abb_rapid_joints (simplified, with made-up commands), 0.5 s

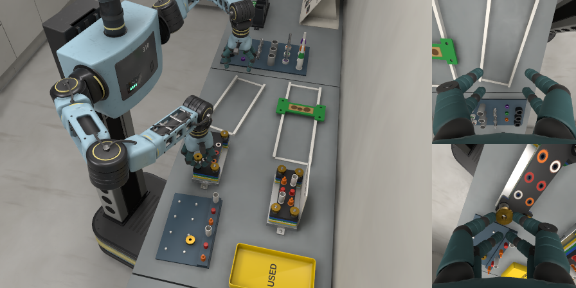R joints 95 37 -100 120 89 -82 37, 375 -82 116, 0 -1 -100, 70 71 0, 22, tips 19 -18 131, 19 20 131, -19 10 128, -19 -9 128. L joints 111 104 -103 140 -88 98 -128, 296 356 170, 0 0 -100, -96 -27 0, 67, tips 19 41 131, 19 -41 131, -19 -41 131, -19 41 131. Torso joints 729. Base. Camera 799 -768 1115, -31 58 -75, 88 47 1
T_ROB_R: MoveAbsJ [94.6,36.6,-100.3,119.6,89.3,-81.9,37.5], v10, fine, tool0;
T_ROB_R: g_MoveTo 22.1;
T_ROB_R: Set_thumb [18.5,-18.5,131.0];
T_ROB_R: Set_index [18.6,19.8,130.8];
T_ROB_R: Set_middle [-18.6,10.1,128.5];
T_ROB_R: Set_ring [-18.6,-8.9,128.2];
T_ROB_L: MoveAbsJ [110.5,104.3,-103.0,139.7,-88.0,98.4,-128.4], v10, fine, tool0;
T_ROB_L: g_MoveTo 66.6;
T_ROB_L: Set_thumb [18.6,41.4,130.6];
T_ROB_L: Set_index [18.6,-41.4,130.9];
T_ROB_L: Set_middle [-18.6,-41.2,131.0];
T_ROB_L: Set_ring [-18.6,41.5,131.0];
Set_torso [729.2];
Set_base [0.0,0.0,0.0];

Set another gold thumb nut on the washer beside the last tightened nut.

T_ROB_R: MoveAbsJ [93.5,36.6,-100.9,119.7,87.6,-80.6,38.1], v20, fine, tool0;
T_ROB_R: g_MoveTo 7.6;
T_ROB_R: Set_thumb [18.5,-13.6,129.3];
T_ROB_R: Set_index [18.6,11.7,128.3];
T_ROB_R: Set_middle [-18.6,10.2,128.2];
T_ROB_R: Set_ring [-18.6,-8.6,128.0];
T_ROB_L: g_MoveTo 67.6;
T_ROB_L: Set_thumb [18.6,41.5,130.5];
T_ROB_L: Set_index [18.6,-42.7,130.9];
T_ROB_L: Set_ring [-18.6,42.1,130.9];
Set_base [-0.1,-0.2,0.0];
